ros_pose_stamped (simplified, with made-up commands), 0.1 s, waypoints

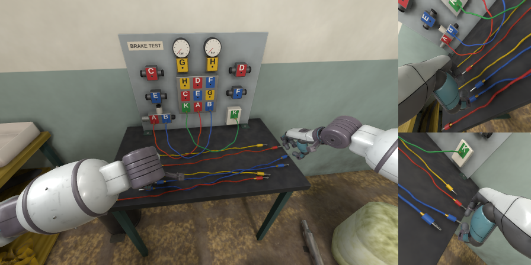R 770 -457 24, 10 -13 -99, 96 28 6, 11, tips 24 35 133, 26 78 135, 9 55 91. L 640 175 36, 2 29 -96, -99 -10 -5, 10, tips 24 -36 133, 26 -79 135, 9 -54 92. Base. Head -3 38. Camera 255 -4 556, 79 -3 -62, -4 -100 0
right_pose: {position: {x: 0.7702, y: -0.4570, z: 0.0238}, orientation: {x: 0.601, y: 0.795, z: -0.023, w: 0.081}}
right_gripper: {position: 0.0106}
right_thumb: {thumb_x: 0.0240, thumb_y: 0.0353, thumb_z: 0.1331}
right_index: {index_x: 0.0262, index_y: 0.0779, index_z: 0.1354}
right_middle: {middle_x: 0.0090, middle_y: 0.0545, middle_z: 0.0911}
left_pose: {position: {x: 0.6398, y: 0.1746, z: 0.0359}, orientation: {x: -0.738, y: 0.659, z: 0.088, w: 0.115}}
left_gripper: {position: 0.0099}
left_thumb: {thumb_x: 0.0236, thumb_y: -0.0364, thumb_z: 0.1331}
left_index: {index_x: 0.0262, index_y: -0.0794, index_z: 0.1353}
left_middle: {middle_x: 0.0085, middle_y: -0.0539, middle_z: 0.0925}
base: {forward: 0.0000, left: 0.0000, turn_left: 0.000}
head: {pan: -0.044, tilt: 0.665}

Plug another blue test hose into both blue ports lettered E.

right_pose: {position: {x: 0.7708, y: -0.4581, z: 0.0324}, orientation: {x: 0.596, y: 0.791, z: -0.062, w: 0.127}}
right_gripper: {position: 0.0099}
right_thumb: {thumb_x: 0.0241, thumb_y: 0.0369, thumb_z: 0.1333}
right_index: {index_x: 0.0259, index_y: 0.0795, index_z: 0.1354}
right_middle: {middle_x: 0.0080, middle_y: 0.0545, middle_z: 0.0925}
left_pose: {position: {x: 0.6408, y: 0.1750, z: 0.0360}, orientation: {x: -0.735, y: 0.662, z: 0.087, w: 0.116}}
left_gripper: {position: 0.0103}
left_thumb: {thumb_x: 0.0237, thumb_y: -0.0364, thumb_z: 0.1331}
left_index: {index_x: 0.0259, index_y: -0.0801, index_z: 0.1347}
left_middle: {middle_x: 0.0085, middle_y: -0.0540, middle_z: 0.0926}
base: {forward: 0.0005, left: 0.0000, turn_left: 0.000}
